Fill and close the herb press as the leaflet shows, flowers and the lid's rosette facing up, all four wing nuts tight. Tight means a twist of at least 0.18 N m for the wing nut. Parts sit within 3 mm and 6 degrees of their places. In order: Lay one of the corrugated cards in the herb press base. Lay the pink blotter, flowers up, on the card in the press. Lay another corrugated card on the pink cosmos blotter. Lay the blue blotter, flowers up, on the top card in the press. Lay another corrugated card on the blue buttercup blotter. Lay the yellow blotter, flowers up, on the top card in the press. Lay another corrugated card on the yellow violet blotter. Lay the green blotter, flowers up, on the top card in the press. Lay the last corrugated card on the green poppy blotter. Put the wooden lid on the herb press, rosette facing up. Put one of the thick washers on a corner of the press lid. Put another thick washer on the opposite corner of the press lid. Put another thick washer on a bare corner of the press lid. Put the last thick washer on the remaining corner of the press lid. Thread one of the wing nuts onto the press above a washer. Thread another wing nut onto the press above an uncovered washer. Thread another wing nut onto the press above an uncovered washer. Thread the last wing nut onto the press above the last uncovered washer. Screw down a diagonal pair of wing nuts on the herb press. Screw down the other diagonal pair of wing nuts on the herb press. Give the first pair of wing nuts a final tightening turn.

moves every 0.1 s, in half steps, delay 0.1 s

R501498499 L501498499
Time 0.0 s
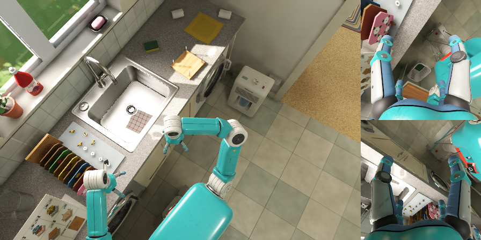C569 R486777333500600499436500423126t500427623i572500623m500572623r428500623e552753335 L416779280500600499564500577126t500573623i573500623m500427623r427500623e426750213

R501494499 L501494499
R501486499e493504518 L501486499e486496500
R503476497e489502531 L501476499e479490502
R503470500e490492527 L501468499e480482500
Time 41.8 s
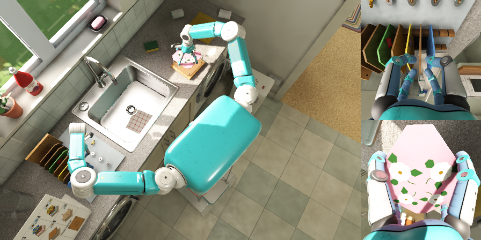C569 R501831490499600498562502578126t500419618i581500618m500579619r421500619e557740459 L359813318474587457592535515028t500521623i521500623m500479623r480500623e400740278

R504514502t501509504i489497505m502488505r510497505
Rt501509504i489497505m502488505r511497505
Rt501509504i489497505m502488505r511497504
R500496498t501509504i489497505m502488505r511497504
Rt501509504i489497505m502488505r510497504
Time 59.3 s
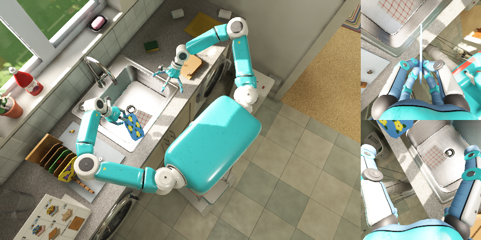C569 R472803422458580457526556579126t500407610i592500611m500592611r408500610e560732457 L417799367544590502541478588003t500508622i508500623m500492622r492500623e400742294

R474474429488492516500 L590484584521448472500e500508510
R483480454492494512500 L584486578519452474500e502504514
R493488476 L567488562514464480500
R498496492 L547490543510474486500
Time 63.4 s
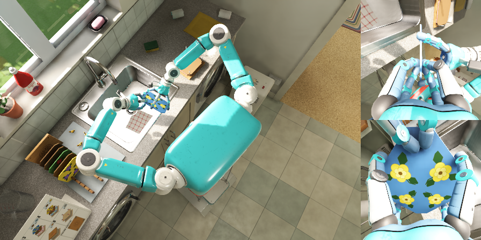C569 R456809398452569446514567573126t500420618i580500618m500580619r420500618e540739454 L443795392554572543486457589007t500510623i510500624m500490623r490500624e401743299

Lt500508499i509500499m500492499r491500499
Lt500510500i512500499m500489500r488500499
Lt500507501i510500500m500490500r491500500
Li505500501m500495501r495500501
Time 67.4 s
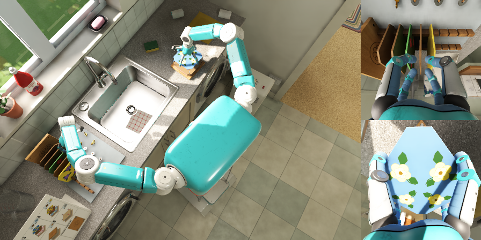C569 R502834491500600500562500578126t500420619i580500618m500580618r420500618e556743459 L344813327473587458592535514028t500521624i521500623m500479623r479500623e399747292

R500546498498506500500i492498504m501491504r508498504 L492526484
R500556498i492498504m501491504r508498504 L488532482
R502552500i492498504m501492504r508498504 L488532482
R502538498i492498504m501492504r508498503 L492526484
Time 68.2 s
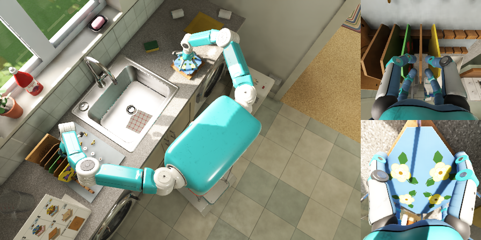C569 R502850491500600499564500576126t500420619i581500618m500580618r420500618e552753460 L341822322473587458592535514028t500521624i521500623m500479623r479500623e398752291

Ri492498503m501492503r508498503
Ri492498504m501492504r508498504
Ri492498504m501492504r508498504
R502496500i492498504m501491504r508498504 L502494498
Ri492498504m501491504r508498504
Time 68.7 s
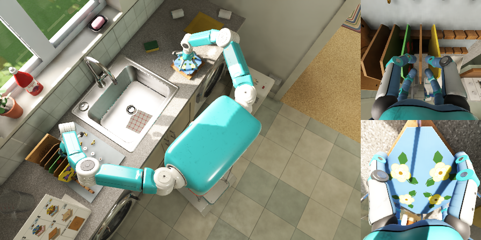C569 R502850491500600499564500576126t500420619i580500618m500580618r420500618e552753460 L341822322473587458592535514028t500521624i521500623m500479623r479500623e398752291

Ri492498504m501491504r508498504
Ri492498504m501492504r508498504
Ri492498503m501492504r508498503
Rt500505502i494499503m501494503r506499503 Lt500495500i495500500m500504500r505500500
R502494498t500502501i498500501m500498501r502500501 Lt500494500m500505500r506500500
Rt500499500i501500500m500501500r499500500 Lt500494500i494500500m500505500
R500494498t500498498i502500498m500502498r498500498 Lt500494500i494500500m500505500r506500500
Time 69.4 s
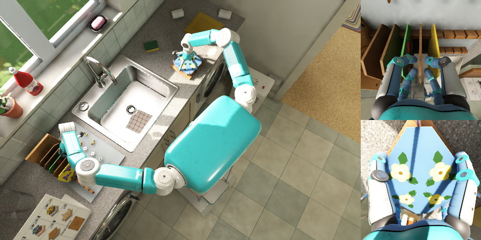C569 R502849491500600499564501576126t500420619i581500618m500581618r419500618e552753460 L341822322473587458592535514022t500517624i518500624m500482623r482500624e398752291

R500492498t500497498i503500498m500503498r497500498 Lt500494500i494500500m500505500r506500500
R500474498t500494496i505500496m500505496r494500496e496480498 Lt500494500i494500500m500505500r506500500
R502454498t500490492i510500493m500511493r489500493 Lt500494499i494500499m500506499r506500499
R502428498502498500500t500491493i509500494m500509494 Lt500499499i499500499m500506499r507500499
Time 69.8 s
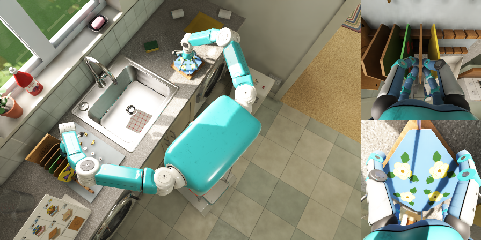C569 R502847491500600499565501576126t500416616i584500616m500584616r416500616e552751460 L341822322473587458592535514011t500511624i513500624m500487624r488500624e398752291

R502412498 Lt500497499i496500499m500502499r503500499
R502420498 Lt500491495i487500493m500511494r511500494
R502442498500500498500r499500499 Lt500485491i478500487m500519488r519500487
R502470498 Lt500482488i474500482m500524483r524500483
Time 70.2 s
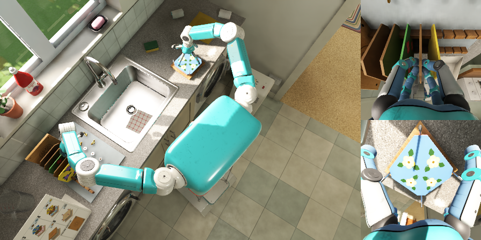C569 R502831490500600500564500577126t500408610i592500611m500592611r407500611e556741459 L341822322473587458592535514008t500509624i511500624m500488624r490500624e398752291

Lm500523484
Lm500522485
Lt500484490i476500484r522500485
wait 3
R496492488498498502500 L502474500
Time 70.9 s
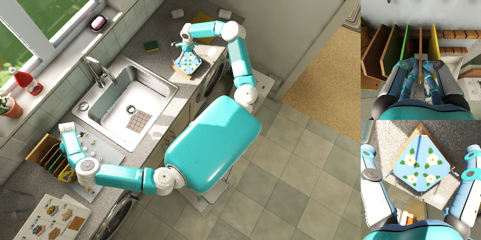C569 R502828490501600500564499577126t500407609i592500610m500592610r407500610e557740459 L341822322473587458592535514005t500508623i510500623m500490622r492500623e398752291

R491486472496496506500 L504448504
R483480456494496510500 L508416506
R477476441490494514500e514482496 L510392508
R472470427488492518500e516476494 L510376510
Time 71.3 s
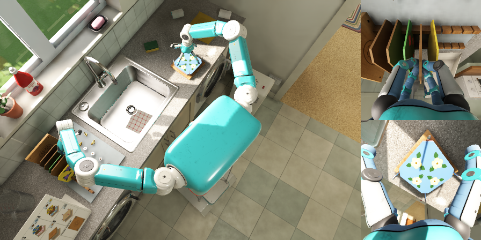C569 R499826485497600497562504578126t500407609i592500610m500592610r407500610e559738458 L341812323473587458592535514005t500508623i510500623m500490622r492500623e399747290

R468468417488490520500 L512372510
R466466415486490520500 L522376516500494498500
R468468415486490518500 L537392527504486494500
R468468417486490518500 L565440547510474486500
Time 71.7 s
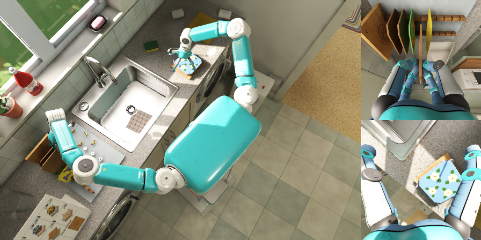C569 R492820468484598487555520581126t500407609i592500610m500592610r407500610e562734458 L344786326474587458592535516005t500508623i510500623m500490622r492500623e402736291

R466468417486490520500 L591486562514464480500e507490538
R466468417486490520500 L601510566515458476500e509492534
R466468415486488520500 L605516566517454476500e507494524
R468468415486490520500 L605516566517454476500
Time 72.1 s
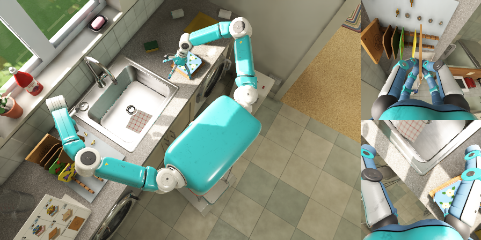C569 R484813450472593475545536582126t500407609i592500610m500592610r407500610e564732457 L362780339496593463589520541005t500508623i510500623m500490622r492500623e404732298

R468468415486490520500e492498498 L605518566517454476500
R466468417486490518500e486498498 L603518566517456476500
R466468417486490518500e482504500 L601518564519456476500
R466468415486490520500e480504500 L603518564519454476500
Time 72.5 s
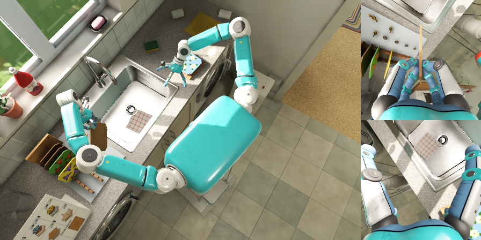C569 R476806432462585463533550580126t500407609i592500610m500592610r407500610e563732457 L385784354523595478572499570005t500508623i510500623m500490622r492500623e404734300

R468470417486490520500 L605518564519454476500
R470472423486490518500 L605520566519454476500
R473474433488492516500 L603520566519454476500
R481480450492494512500 L603518566519454476500
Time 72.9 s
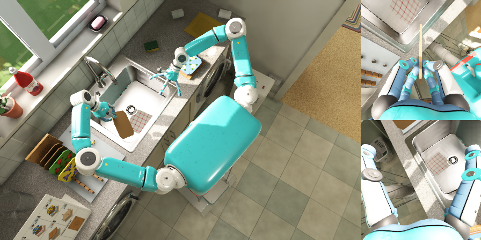C569 R468800414454574452519562576126t500407609i592500610m500592610r407500610e558733457 L408789369543590501542479588005t500508623i510500623m500490622r492500623e403737298

R489486466494496508500 L605518564519456476500
R494492482 L603520562517456476500
L595518558516460478500
L573512546514468484500i476501484m501522486r522501485
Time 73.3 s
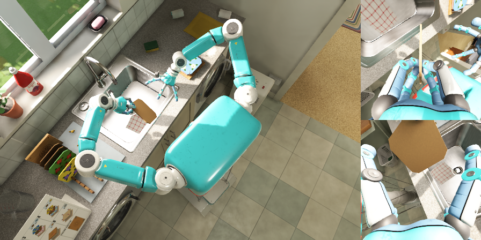C569 R464797406451569447513566574126t500407609i592500610m500592610r407500610e555735457 L431793384553580528506463593005t500508623i510500623m500490622r492500623e401741297

L551508531510478488500i476501484m501522486r522501485
L528502515506488494500i476501484m501522486r522501485
L508500504502496498500i476501483m501522485r522501484
Li476501483m501522485r522501484
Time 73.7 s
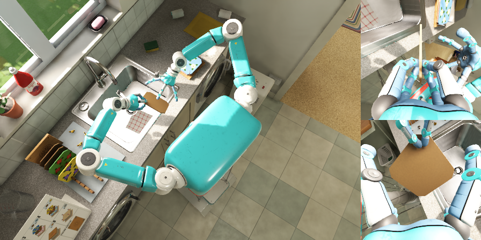C569 R464797406451569447513566574126t500407609i592500610m500592610r407500610e555735457 L443795392554573542487457590004t500508623i510500623m500490622r492500623e401742299

L500498498i476501483m501522485r522501484
Li476501484m501522486r522501485
Li476501484m501522486r522501485
Li476501483m502522485r522501484
Li476501483m502522485r522501484
Li476501483m502522485r522501484
Li476501483m502522485r522501484
R498504494 Li476501483m502522485r522501484
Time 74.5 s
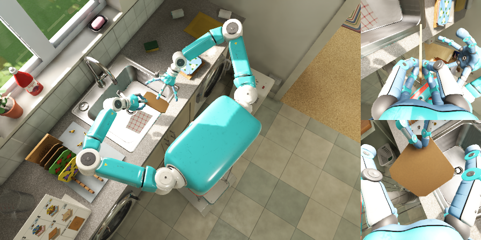C569 R464797406451569447513566574126t500407609i592500610m500592610r407500610e555735457 L443795392554572543486457589004t500508623i510500623m500490622r492500623e401742299

R490516486 Li476501483m502522485r522501484
R479530476500500498500 Li476501483m502522485r522501484
R469544467498500498500 Li476501483m502522485r522501484
R469546465 Lt501484490i476501483m502522485r522501484
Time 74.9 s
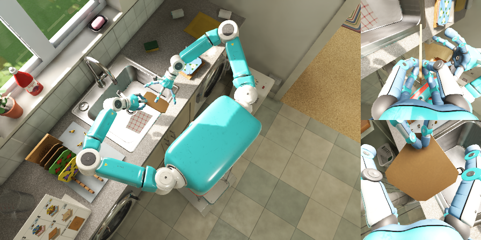C569 R461802402452569446513566574126t500407609i592500610m500592610r407500610e550736456 L443795392554572543486457589004t500508623i510500623m500490622r492500623e401742299

R475536471 Lt501484490i476501483m502522485r522501484
R484520482 Lt501484490i476501483m502522485r522501484
R496508492 Lt501484490i476501483m502522485r522501484
R502500496 Lt501484490i476501483m502522485r522502485
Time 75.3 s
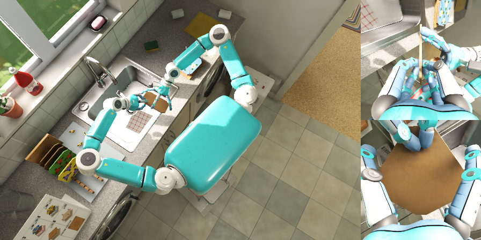C569 R456810397452569446513567573126t500407609i592500610m500592610r407500610e541740454 L443795392554572543486457589004t500508623i510500623m500490622r492500623e401742299

Lt501484490i476502483m502522485r522502485
Lt501484490i476502483m502522485r522502484
Rt500508507i491500506m500491506r508500505 Lt501484490i476502483m502522485r522502484
Rt500512509i488500508m500488508r512500508 Lt501484490i476502483m502522485r522502484
Rt500512509i489500508m500488508 Lt501484490i476502483m502522485r522502485
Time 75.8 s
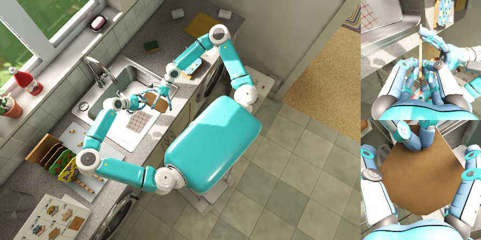C569 R456810397452569446514567573126t500409611i591500611m500591611r408500611e540740454 L443795392554572543486457589004t500508623i510500623m500490622r492500623e401742299

Rt500507504i489500507m500489507r512500507 Lt501484490i476502483m502522485r522502485
Rt500502501i500500499m500496503r505500503 Lt501484490i476502483m502522485r522502485
Rt500499499i501500499m500501499r502500501 Lt501484490i476502483m502522485r522502485
Rt500504502i493500504m500495502r504500502 Lt501484490i476502483m502522485r522502485
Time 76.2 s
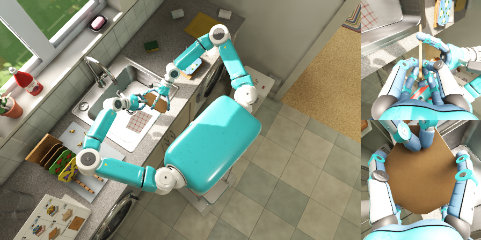C569 R456810397452569446514567573126t500418618i583500617m500581618r419500618e540740454 L443795392554572543486457589005t500508623i510500623m500490622r492500623e401742299

Rt500508504i485500507m500489505r509500504 Lt501484490i476502483m502522485r522502485
Rt500510505i483500508m500486506r511500505 Lt501484490i476502483m502522485r522502485
Lt501484490i476502483m502522485r522502485
Ri486500506m500488505 Lt501484490i476502483m502522485r522502485
Lt501484490i476502483m502522485r522502485
Lt501484490i476502483m502522485r522502485
Lt501484490i476502483m502522485r522502485
Lt501484490i476502483m502522485r522502485
Lt500492495i487501492m501512493r512501493
Lt500499500i499500500m500501500r501500500
Lt500502500i501500500m500499500r499500500
Lt500503500i502500500m500498500r497500500
Lt500504499i503500499m500497499r497500499
Lt500508499i508500499m500492499r492500499
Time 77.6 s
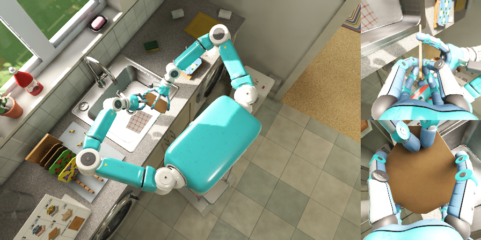C569 R456810397451569446514567573126t500419619i581500618m500580619r420500619e541740454 L443795392554572543486457589009t500510623i512500624m500488623r490500623e401742299

Lt500510500i510500499m500489500r489500500
Lt500507500i510500499m500489500r491500500
Li504500501m500496501r495500501
Li501500501m500500501
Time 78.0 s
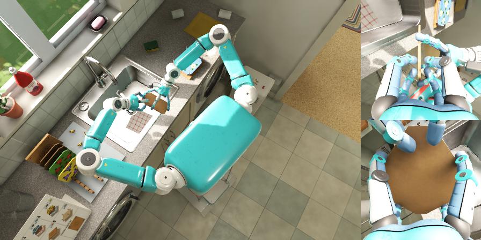C569 R456810397452569446513567573126t500419619i581500618m500580619r420500619e540740454 L443795392554572543486457589028t500520623i520500622m500479623r481500623e401742299

L496488494i499500501
L482472484m500502500
L461460467498506504500
L435456449494516510500e499482462
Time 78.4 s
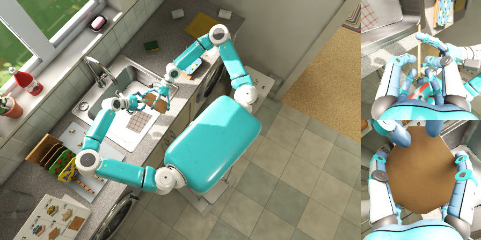C569 R456810397452569446514567573126t500419619i581500618m500580619r420500619e540740454 L441793391554572543486457589029t500520623i521500623m500478623r479500623e401742297

R506498510502502498500 L415468436490530516500e501484472
R515502530504504494500 L404492430483544524500e502490494
R529508557508506488500e526482505 L400512428479552528500
R542514585514508482500 L400518428477556529500
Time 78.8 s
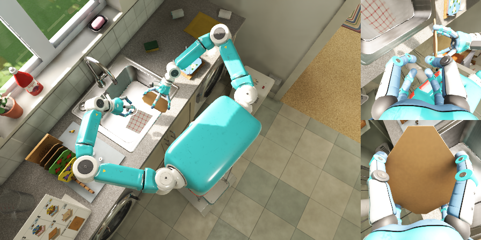C569 R457810400452571448516565574126t500419619i581500618m500580619r420500619e542739454 L423788378552581526510464593028t500520623i521500623m500479623r479500623e401739291

R552516603518510478500 L398518426477556529500
R556516609518510478500 L400516426479554530500
R557518613518512478500 L400518426479556532500
R557518613519512476500e532486503 L398518426477556531500
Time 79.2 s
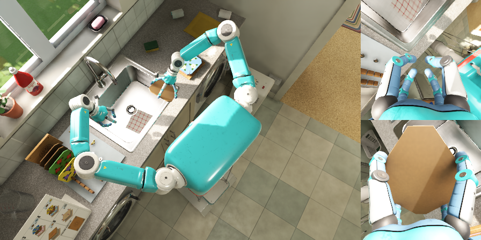C569 R466814418459581458528555579126t500419619i581500618m500580619r420500619e551735456 L403791363541591497548481586028t500520623i521500623m500479623r479500623e401739295

R555518613519512476500e524488501 L398518426477556531500
R553518613519512476500e518494500 L400518426479556532500
R555520613519512476500e514496500 L400520424479556530500
R555518611519510476500 L402520426479554530500
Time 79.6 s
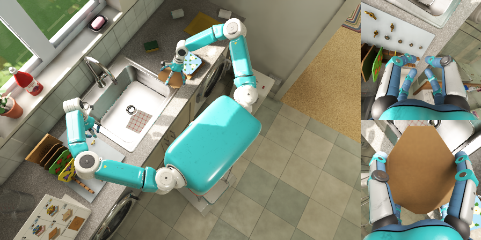C569 R480820447473593475545535582126t500419619i581500618m500580619r420500619e558733457 L377796344508595468583511554028t500520623i521500623m500479623r479500623e401739294

R555518611519512476500 L408532426481548526500e495504466
R555520613521512476500 L420550428486538522500e493512464
R553520611518512478500 L441558441490526514500
R552524605518510480500e496534510 L467552459496512506500
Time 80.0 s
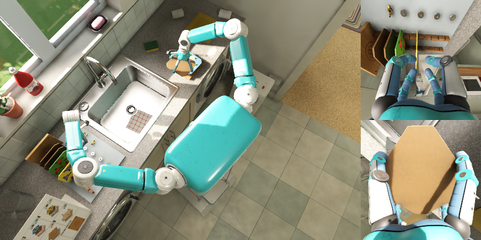C569 R493824472489599490557515581126t500419619i581500618m500580619r420500619e558734457 L356804328478588458592533520028t500520623i521500623m500479623r479500623e400740287

R542532583514508484500 L485534478
R525540545508504490500 L496512492
R510532516504502496500
R502514502 L502498498
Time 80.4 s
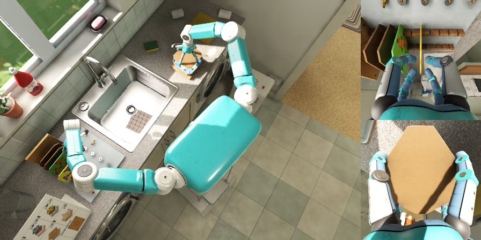C569 R502832490500600499562500578126t500419619i581500618m500580619r420500619e556741459 L351812323474587458593535514028t500520623i521500623m500479623r479500623e399744284

hold
hold
hold
hold
R502516498 L498508494
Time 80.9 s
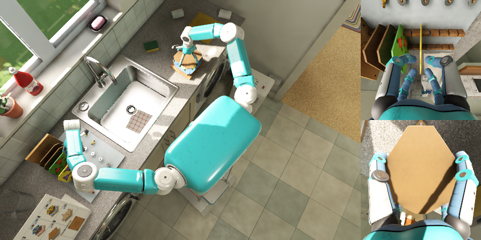C569 R502834491500600500562500578126t500419619i581500618m500580619r420500619e556743459 L351812323474587458592535515028t500520623i521500623m500479623r479500623e399744284

R502538498498502500500 L494520488
R500552498 L490530482
R500554498r509500504 L490532480
R502544500 L492530482498502502500
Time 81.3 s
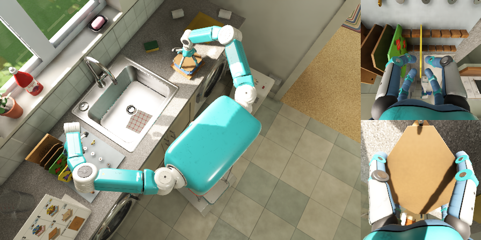C569 R502843491501600499563500578126t500419619i581500618m500580619r420500619e554748460 L349818320474587458592535515028t500520623i521500623m500479623r479500623e399746284

R502526498 L494522486
R502510498 L498510494500500500500
hold
hold
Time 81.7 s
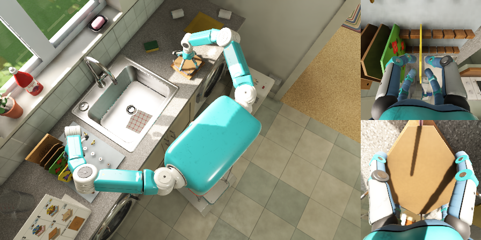C569 R502849491501600499563500578126t500419619i581500618m500580619r420500619e553752460 L348822318473586457592536514028t500520623i521500623m500479623r479500623e398748283

L502496498
Rt500507503i490500504m500491504r507500503 Lt500497501i495500500m500505500r504500500
R500496500t500502501i497500502m500497502r502500501 Lt500496501i494500500r505500500
R500494500t500499500i501500500m500501500r499500500 Lt500496500m500505500r505500500
Rt500498499i502500499m500502499r498500499 Lt500494500i494500500m500506500r506500500
R502490498t500497498i503500498m500503498r497500498 Lt500494500i494500500m500506500r506500500
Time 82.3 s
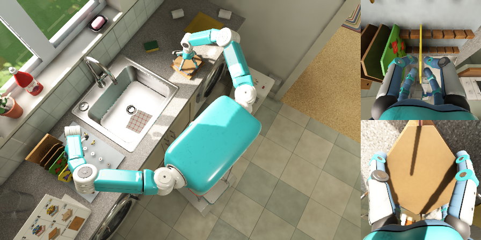C569 R502848491501600499563500578126t500419618i582500618m500581618r419500618e552752460 L348822318473586457592536514022t500518624i517500624m500483623r482500623e398748283

R502476498t500496497i504500497m500504497r496500497 Lt500495500i494500500m500506500r506500500
R502456498t500490492i510500493m500510493r490500493e504466496 Lt500494500i494500500m500506500r506500500
R502432498m500509493r490500493e510452494 Lt500494500i494500500m500506500r506500500
R502416498502500498500i506500495e520452494 Lt500499499i497500499m500503499r503500499
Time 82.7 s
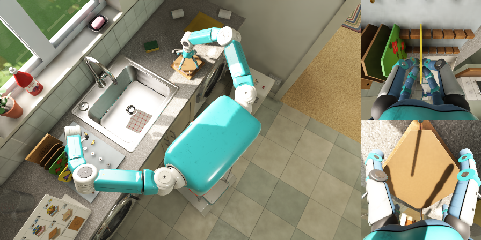C569 R502844491500600499563500578126t500413615i587500615m500586615r414500615e553749460 L348822318473586457592536514009t500511624i511500624m500489624r489500624e398748283

R502424498e518462494 Lt500493495i488500493m500512493r511500493
R500446498e510472494 Lt500487491i480500486m500520486r519500487
R500470498e504484496 Lt500483489i475500482m500524482r524500482
Li477500483m500523484r523500484
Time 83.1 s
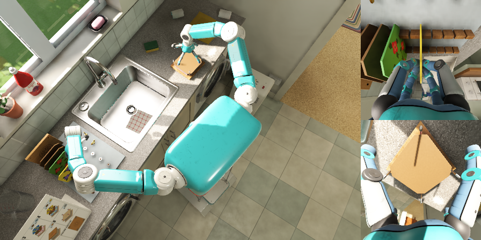C569 R502829491501600500563499578126t500407610i592500610m500592611r407500610e557740459 L348822318473586457592536514004t500509623i509500623m500491623r491500623e398748283

Lt500485490i478500484
hold
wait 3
R494492482498498504500 L508480508
R487484462494494510500 L516458518
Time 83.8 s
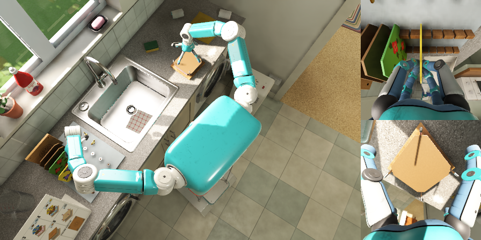C569 R502828491501600500563499578126t500407610i592500610m500591611r407500610e557739458 L348822318473586457592536514003t500508622i508500623m500492623r492500623e398748283

R477472437490492516500 L527432535
R470466419486490518500 L539420547502494498500
R462462405484488522500e520480496 L561436559508480490500
R460462399481488524500e518482496 L580462568514466480500
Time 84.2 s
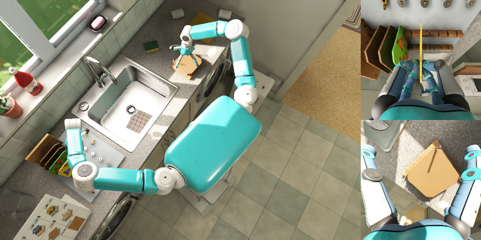C569 R496823478491599493558511581126t500407610i592500610m500591611r407500610e561736458 L354810325474587458592535516003t500508622i508500623m500492623r492500623e399743286

R458460397482490522500e514484496 L592476570517458476500
R460460399484488522500e510488496 L596482570517454476500
R460460397483488524500 L596484570519452474500
R460462397481488524500 L596484568519454474500e504500520
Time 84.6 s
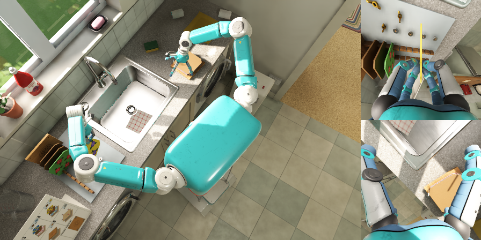C569 R487815456476595479547530583126t500407610i592500610m500591611r407500610e564732457 L373804341500593464587517546003t500508622i508500623m500492623r492500623e400741293

R458460397481488524500 L596484568519454474500e504496514
R458462397481488524500 L596484568519454474500
R458462397481488524500 L598486568517454474500
R460462399481488524500 L596486568517454476500
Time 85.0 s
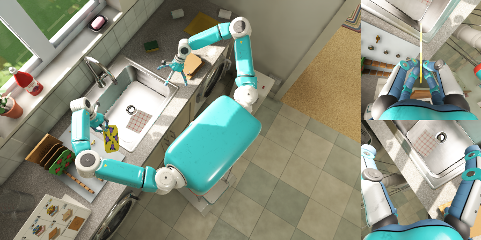C569 R477807433463586464533548581126t500407610i592500610m500591611r407500610e563732457 L395801357528594482567494574003t500508622i508500623m500492623r492500623e401741297

R462464403484488522500e474506499 L596484568519452476500
R464466411484490520500e468506497 L597484566519452474500
R472472429488492516500 L597486564519454474500
R483482452492494512500 L597486566519454474500
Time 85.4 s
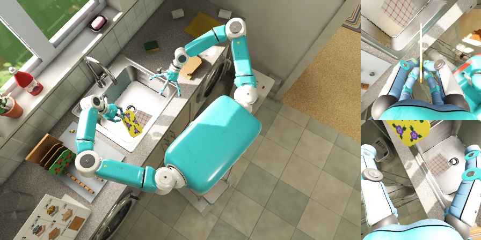C569 R468799412453573450517563576126t500407610i592500610m500591611r407500610e558733457 L416798372546588507535474590003t500508622i508500623m500492623r492500623e401743297

R493490476 L597484566519454476500
L589486560516458478500e502496506
L569490546512468482500
L545492531508478488500
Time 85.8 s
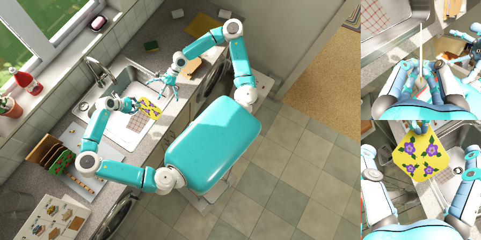C569 R465797406451569446512566574126t500407610i592500610m500591611r407500610e555734457 L434796386553578532502461592003t500508622i508500623m500492623r492500623e401744297

L524494517506488494500
L508496504
hold
hold
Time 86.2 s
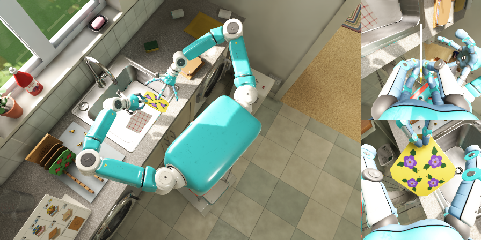C569 R465797406451569446512566574126t500407610i592500610m500591611r407500610e555734457 L443795392554572544486456589003t500508622i508500623m500492623r492500623e401743298

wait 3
L502498498
Lt500486491
hold
L500498498
hold
R500498496
R492508490
R482522482500498500500
